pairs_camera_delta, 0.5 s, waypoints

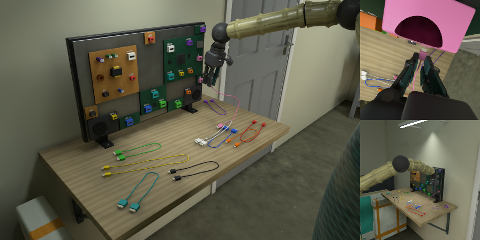R 138 -184 1309, -17 79 58, 73 -30 62, 16. Camera 589, 1 -89 -45

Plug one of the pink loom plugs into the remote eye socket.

position x=-7 y=-4 z=+8 rotation rx=+0.6 ry=-0.1 rz=-0.1 grip=-15
